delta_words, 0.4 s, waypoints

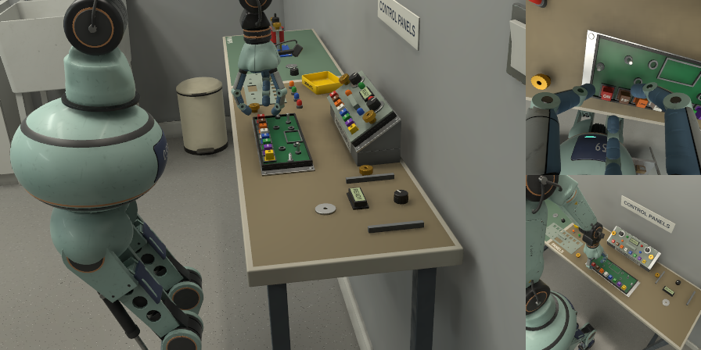R -35 487 1371, 0 100 0, -20 0 -98, 54, tips 0 -36 146, 30 17 146, -30 17 146. Base. Camera 542, -3 43 90, 100 7 0

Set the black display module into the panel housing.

R right 66 up 16 near 145 cw 6 open 6t500498500i503502500m497502500 B500500500
